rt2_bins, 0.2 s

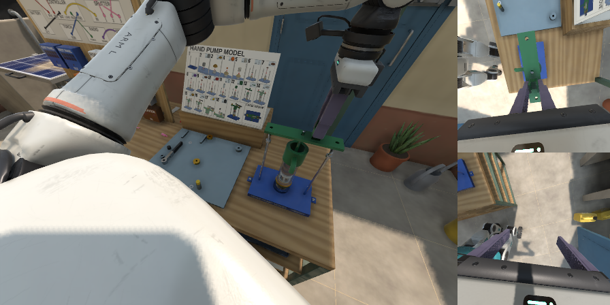R 337 -381 367, 0 0 -100, 0 -100 0, 128. L 521 124 302, 0 0 -100, 92 38 0, 24. Base. Head 45 46. Camera 128 57 552, 50 49 -71, 70 -71 0

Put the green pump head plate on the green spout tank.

0 128 128 128 128 128 128 0 128 128 118 128 128 128 255 128 128 128 128 128
